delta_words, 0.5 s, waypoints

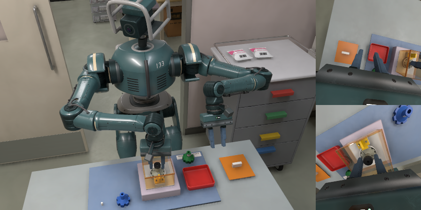R -31 817 707, 1 100 0, -100 1 2, 33. L 201 748 745, 8 88 -46, -99 0 -17, 32. Base. Camera 927, -2 60 80, 100 3 0

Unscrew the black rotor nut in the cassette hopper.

R right 0 tipaway 1 cw 64 L right 0 B500500500
